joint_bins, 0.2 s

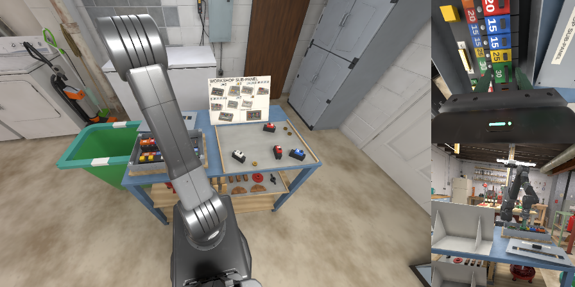R joints -22 36 93 0 51 116, 515 116 95, 0 0 -100, 100 -6 0, 54. Torso joints 457. Camera -90 -13 667, 66 -12 -74, -18 -98 0

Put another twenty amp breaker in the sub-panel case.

129 119 124 128 141 127 124 128
